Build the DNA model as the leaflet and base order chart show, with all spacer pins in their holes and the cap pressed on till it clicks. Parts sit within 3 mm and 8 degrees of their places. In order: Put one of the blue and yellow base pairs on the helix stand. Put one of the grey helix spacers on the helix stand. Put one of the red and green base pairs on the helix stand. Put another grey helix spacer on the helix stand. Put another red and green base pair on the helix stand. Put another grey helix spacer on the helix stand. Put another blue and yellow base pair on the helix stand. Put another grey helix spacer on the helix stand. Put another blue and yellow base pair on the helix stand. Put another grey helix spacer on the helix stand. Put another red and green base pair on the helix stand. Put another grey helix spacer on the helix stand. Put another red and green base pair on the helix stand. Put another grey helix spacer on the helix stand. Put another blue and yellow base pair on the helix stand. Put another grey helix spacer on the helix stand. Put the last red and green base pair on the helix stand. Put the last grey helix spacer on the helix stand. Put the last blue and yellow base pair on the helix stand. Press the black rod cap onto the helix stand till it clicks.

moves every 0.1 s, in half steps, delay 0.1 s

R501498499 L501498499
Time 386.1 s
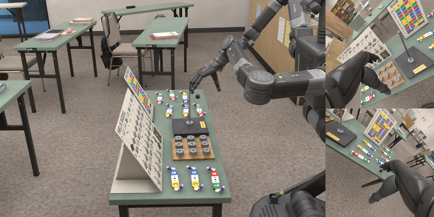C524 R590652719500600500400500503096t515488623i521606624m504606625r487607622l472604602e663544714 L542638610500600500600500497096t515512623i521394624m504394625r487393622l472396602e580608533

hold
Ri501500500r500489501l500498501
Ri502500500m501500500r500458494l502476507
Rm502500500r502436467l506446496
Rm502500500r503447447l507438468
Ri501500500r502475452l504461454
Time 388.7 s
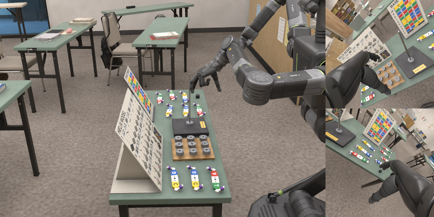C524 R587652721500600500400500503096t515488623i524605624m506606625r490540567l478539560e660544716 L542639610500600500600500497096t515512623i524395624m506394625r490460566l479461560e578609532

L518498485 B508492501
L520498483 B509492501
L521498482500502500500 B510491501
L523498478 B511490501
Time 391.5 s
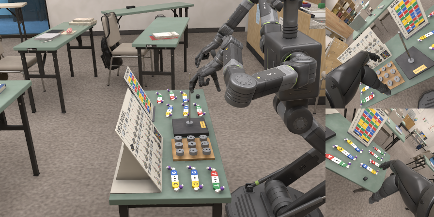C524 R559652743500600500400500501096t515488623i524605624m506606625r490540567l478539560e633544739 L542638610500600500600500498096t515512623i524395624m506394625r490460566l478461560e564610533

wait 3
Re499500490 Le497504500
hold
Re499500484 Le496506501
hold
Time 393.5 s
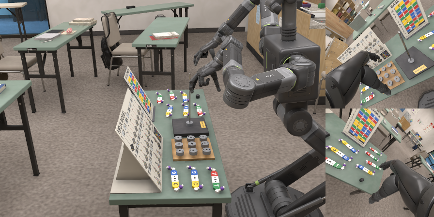C524 R557650747495600501400495505096t515488623i524605624m506606625r490540567l478539560e636547739 L542638610500600500600500498096t515512623i524395624m506394625r490460566l478461560e562612533

R468478576505520523500
R470482586505522523500e545564554
R470486592503526523500e545578560
R472498592500526520500e538590561
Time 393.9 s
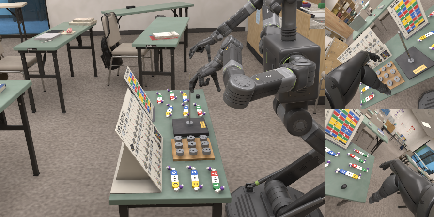C524 R549646766478597507405477520096t515488623i524605624m506606625r490540567l478539560e646561752 L542639610500600500600500498096t515512623i524395624m506394625r490460566l478461560e562612533

R471508590500526517500e525598560
R468520582497526511500e514610557
R461530569494524506500e500616554
R453542552491520503500e480620548
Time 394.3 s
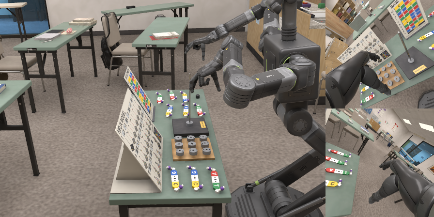C524 R542649785469595509413468538096t515488623i524605624m506606625r490540567l478539560e649583763 L542638610500600500600500498096t515512623i524395624m506394625r490460566l478461560e563612533

R443546531489516497500e462612538
R432550508486508494500e442610529
R421544485486500491500e425598521
R411534464487494487500e412582511
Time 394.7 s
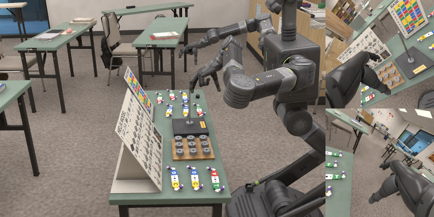C524 R532658791472596504416473548096t515488623i524605624m506606625r490540567l478539560e642600769 L542639610500600500600500498096t515512623i524395624m506394625r490460566l478461560e563612533

R408524444489488486500e402566501
R410514429492482486500e401548494
R414500422496476487500e404530485
R420488416502474487500e404512480
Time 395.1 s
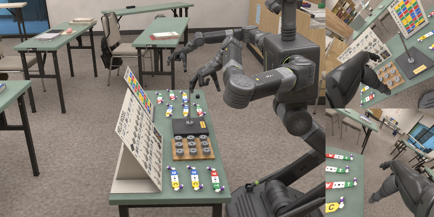C524 R511665778483598492409487540096t515488623i524605624m506606625r490540567l478539560e618616769 L542639610500600500600500498096t515512623i524395624m506394625r490460566l478461560e563612533

R428480416504474487500e408500475
R437468422506474489500e417492473
R447462429507476490500e428484473
R457460436509478492500e437478473
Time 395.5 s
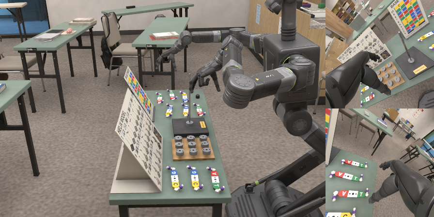C524 R496660761494600493402496522096t515488623i524605624m506606625r490540567l478539560e600615763 L542639610500600500600500498096t515512623i524395624m506394625r490460566l478461560e563612533

R466460446509480494500e448478476
R472462455507484496500e458478477
R480468466507488496500e470482481
R487474476506492497500e477486486
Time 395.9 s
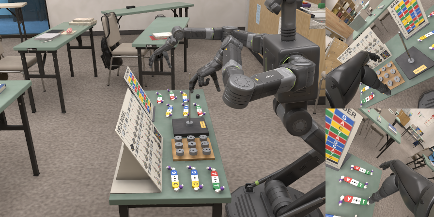C524 R489653751499600498400499508096t515488623i524605624m506606625r490540567l478539560e591610759 L542638610500600500600500498096t515512623i524395624m506394625r490460566l478461560e562612533

R494484486504494499500
hold
R501496496
hold
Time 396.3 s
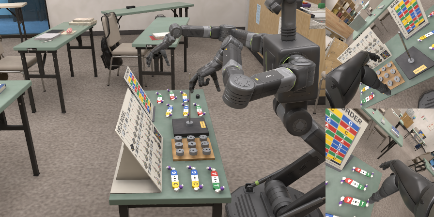C524 R488651749500600500400500505096t515488623i524605624m506606625r490540567l478539560e589609758 L542639610500600500600500498096t515512623i524395624m506394625r490460566l478461560e562611533

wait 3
R503494497
R504494496
hold
hold
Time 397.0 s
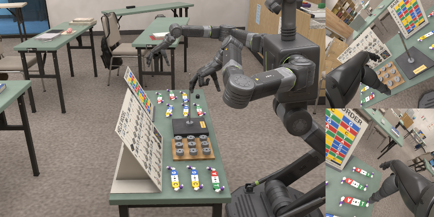C524 R488650748500600500400500505096t515488623i524605624m506606625r490540567l478539560e590609758 L542639610500600500600500498096t515512623i524395624m506394625r490460566l478461560e563611533

hold
R501494499 L503496497
Re499504501 Le496504501
Re497512503 Le490508504
R503496497e497522503 L501498499e487514507
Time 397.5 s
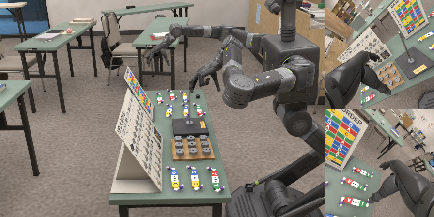C524 R488650748500600500400500505096t515488623i524605624m506606625r490540567l478539560e589610758 L542639610500600500600500498096t515512623i524395624m506394625r490460566l478461560e562612533

R501492499e496526504 Le484514510
Re496528504 Le483516508
Re494532506 Le482520510
R503494497e493530504 Le482516510
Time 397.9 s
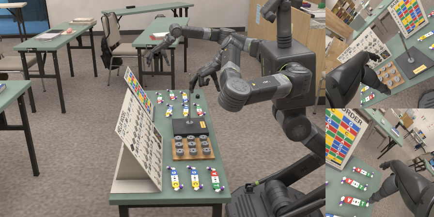C524 R488650749500600500400500505096t515488623i524605624m506606625r490540567l478539560e588616759 L542638610500600500600500498096t515512623i524395624m506394625r490460566l478461560e558616535

Re493528504 Le483516511
R501498499e493522501 L503500497e486514508
Re494514500 Le491510506
hold
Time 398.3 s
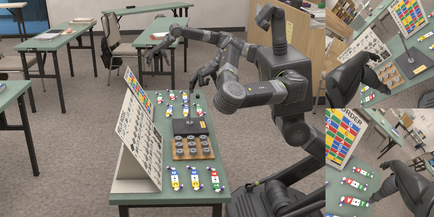C524 R488650749500600500400500505096t515488623i524605624m506606625r490540567l478539560e587621760 L542639610500600500600500498096t515512623i524395624m506394625r490460566l478461560e555619537

hold
hold
hold
hold
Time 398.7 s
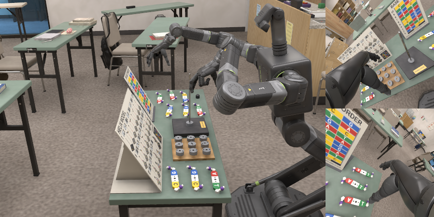C524 R488650749500600500400500505096t515488623i524605624m506606625r490540567l478539560e587621760 L542638610500600500600500498096t515512623i524395624m506394625r490460566l478461560e555619537

hold
R503522497t500504501i500493501m500496500 L500504492500508500500t500496501i500507501m500504500e510500482
R503548497t500510501i500487501m500490500 L499508484500518500500t500490501i500513501m500510500e526492461
R501578499t500511501i500486501m500488500 L496512476500528500500t500489501i500514501m500512500e543490438
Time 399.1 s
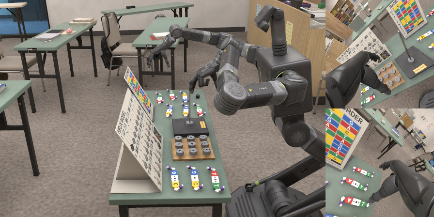C524 R488655749500600500400500505094t515492624i524598626m506602625r490540567l478539560e588623760 L542640609500600499600500492094t515508624i524402626m506398625r490460566l478461560e558618533

R501592499499500501500t500512500i500488500m500488500 L495514472501534501500t500488500i500512500m500512500e549506435
R501604499t500512500i500489500m500488500 L495518469501538501500t500488500i500511500m500512500e549526438
R501604499t500513500i500489500m500488500 L495520469501540499500t500487500i500511500m500512500
R501594499t500514500i500489500m500488500 L495520469501540499500t500486500i500511500m500512500
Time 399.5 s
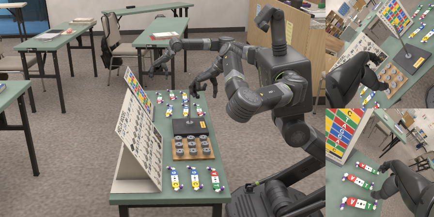C524 R488676748500600500400500505063t515507624i524583626m506587625r490540567l478539560e589629761 L540643603500600500594500466063t515493624i524417626m506413625r490460566l478461560e568622520

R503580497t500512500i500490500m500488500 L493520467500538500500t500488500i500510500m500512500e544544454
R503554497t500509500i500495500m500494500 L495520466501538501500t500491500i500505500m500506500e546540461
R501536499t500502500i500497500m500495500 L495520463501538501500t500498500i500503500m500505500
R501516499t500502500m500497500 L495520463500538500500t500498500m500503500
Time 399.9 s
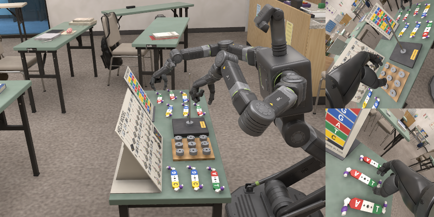C524 R488689748500600500400500505042t515519624i524575626m506577625r490540567l478539560e589633761 L539648597500600500583500443042t515481624i524425626m506424625r490460566l478461560e575628513

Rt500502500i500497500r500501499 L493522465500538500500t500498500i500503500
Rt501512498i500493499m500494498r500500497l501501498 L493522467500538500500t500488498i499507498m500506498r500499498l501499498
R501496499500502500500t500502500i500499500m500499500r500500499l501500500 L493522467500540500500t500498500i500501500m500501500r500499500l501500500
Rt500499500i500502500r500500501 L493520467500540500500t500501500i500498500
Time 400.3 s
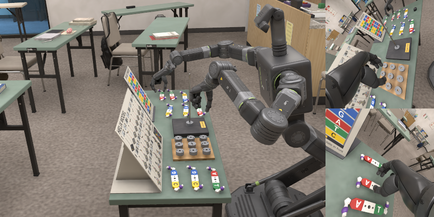C524 R488691748500600500400500505030t516526623i524569625m506571624r490540565l479539559e589634761 L537653590500600500561500421030t515474623i523431625m506429624r490460565l479461559e585634506

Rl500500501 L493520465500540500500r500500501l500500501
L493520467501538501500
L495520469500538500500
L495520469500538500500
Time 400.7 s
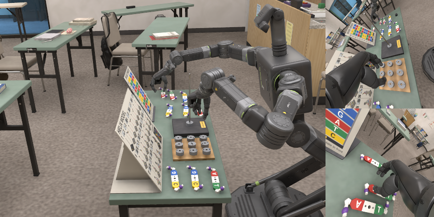C524 R488690748500600499400500506038t515521624i524573625m506573625r490540566l479539560e589634761 L535657583500600500537500407037t515479624i524427625m506427625r490460566l479461560e588636505

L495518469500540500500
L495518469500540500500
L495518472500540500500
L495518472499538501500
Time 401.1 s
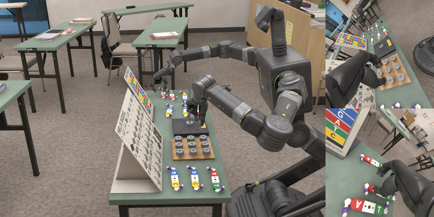C524 R488690748500600500400500506038t515521624i524573625m506573625r490540566l479539560e589634761 L533662577500600500508500400038t515479624i524427625m506427625r490460566l479461560e587639505

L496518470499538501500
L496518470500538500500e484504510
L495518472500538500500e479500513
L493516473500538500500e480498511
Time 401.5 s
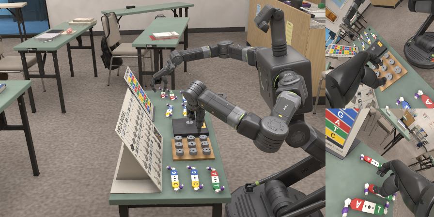C524 R488690748500600500400500506038t515521624i524573625m506573625r490540566l479539560e589634761 L532666571500600500481500402038t515479624i524427625m506427625r490460566l479461560e585640507

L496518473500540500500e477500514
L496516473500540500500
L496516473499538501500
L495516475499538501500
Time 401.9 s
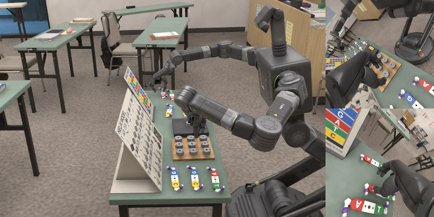C524 R488690748500600500400500506038t515521624i524573625m506573625r490540566l479539560e589634761 L530670565500600501454501411038t515479624i524427625m506427625r490460566l479461560e581641510

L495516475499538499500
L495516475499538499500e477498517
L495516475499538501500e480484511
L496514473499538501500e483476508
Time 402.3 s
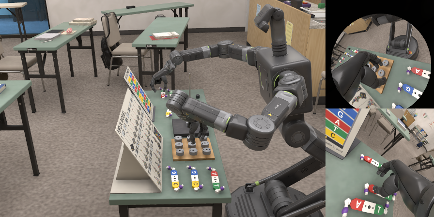C524 R488690748500600500400500505038t515521624i524573625m506573625r490540566l479539560e589634761 L529673560500600500431500428038t515479624i524427625m506427625r490460566l479461560e576640513

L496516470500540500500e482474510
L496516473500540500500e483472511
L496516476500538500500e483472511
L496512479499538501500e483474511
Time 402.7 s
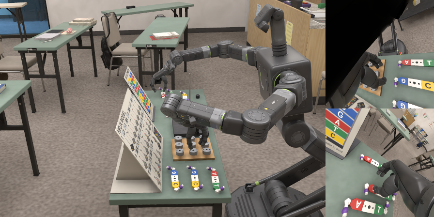C524 R488690748500600500400500506038t515521624i524573625m506573625r490540566l479539560e589633761 L528677554500600500413501450038t515479624i524427625m506427625r490460566l479461560e573634515

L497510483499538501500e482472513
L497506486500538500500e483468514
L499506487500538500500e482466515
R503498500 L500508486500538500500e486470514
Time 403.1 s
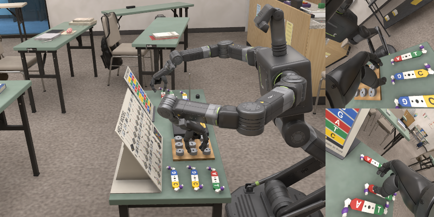C524 R488690748500600500400500506038t515521624i524573625m506573625r490540566l479539560e589634761 L527679551500600500404500473038t515479624i524427625m506427625r490460566l479461560e571630517

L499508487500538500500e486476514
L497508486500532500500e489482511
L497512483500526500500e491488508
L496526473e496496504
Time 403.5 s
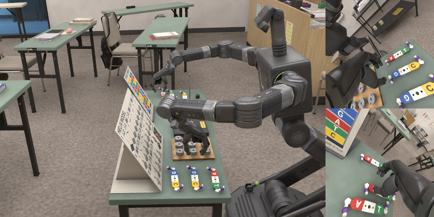C524 R488691748500600499400500505038t515521624i524573625m506573625r490540566l479539560e589634761 L526682548501600500400501500038t515479624i524427625m506427625r490460566l479461560e568624519

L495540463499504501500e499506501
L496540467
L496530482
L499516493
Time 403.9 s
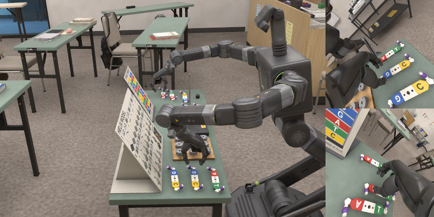C524 R488690748500600500400500505038t515521624i524573625m506573625r490540566l479539560e589633761 L524690542500600500400500501038t515479624i524427625m506427625r490460566l479461560e568626519

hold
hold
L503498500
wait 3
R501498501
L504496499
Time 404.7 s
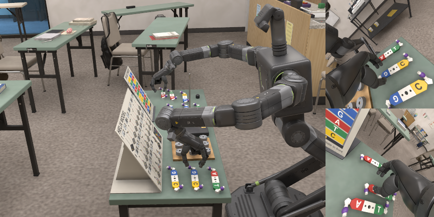C524 R488690748500600500400500506038t515521624i524573625m506573625r490540566l479539560e589633761 L524690542500600500400500501038t515479624i524427625m506427625r490460566l479461560e568626519

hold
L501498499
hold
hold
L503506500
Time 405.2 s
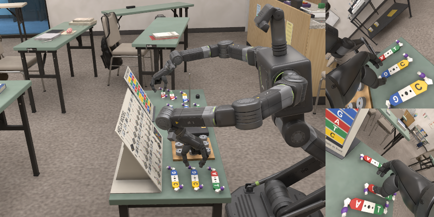C524 R488691749500600499400500505038t515521624i524573625m506573625r490540566l479539560e589633761 L524690542500600500400500501038t515479624i524427625m506427625r490460566l479461560e568626519

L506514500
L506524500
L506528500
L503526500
